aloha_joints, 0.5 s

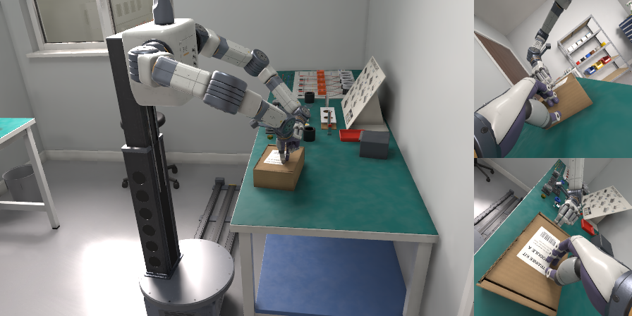R joints 85 31 -120 97 104 -24 -33, 474 -29 89, 0 0 -100, 8 100 0, 10, tips 15 35 124, 24 59 125, 7 60 125, -10 40 66, -21 39 59. L joints 54 44 -100 65 -1 68 47, 462 148 53, -5 -71 -70, 5 70 -71, 16, tips 15 -32 124, 23 -62 125, 7 -62 126, -10 -40 66, -21 -39 59. Torso joints 787. Base. Camera 665 -1367 764, -24 86 -44, 97 24 -6
[0.945, 0.773, -1.750, 1.129, -0.024, 1.185, 0.825, 0.16, 0.015, -0.032, 0.124, 0.023, -0.062, 0.125, 0.007, -0.062, 0.126, -0.010, -0.040, 0.066, -0.021, -0.039, 0.059, 1.486, 0.536, -2.088, 1.694, 1.809, -0.427, -0.584, 0.10, 0.015, 0.035, 0.124, 0.024, 0.059, 0.125, 0.007, 0.060, 0.125, -0.010, 0.040, 0.066, -0.021, 0.039, 0.059, 0.787, 0.000, 0.000, 0.000]

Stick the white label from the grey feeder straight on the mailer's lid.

[0.946, 0.772, -1.750, 1.129, -0.025, 1.184, 0.827, 0.17, 0.015, -0.032, 0.124, 0.023, -0.063, 0.125, 0.007, -0.063, 0.126, -0.010, -0.040, 0.066, -0.021, -0.040, 0.059, 1.494, 0.366, -2.106, 1.609, 1.781, -0.395, -0.456, 0.10, 0.015, 0.035, 0.124, 0.024, 0.059, 0.125, 0.007, 0.060, 0.125, -0.010, 0.040, 0.066, -0.021, 0.039, 0.059, 0.787, 0.000, 0.000, 0.000]
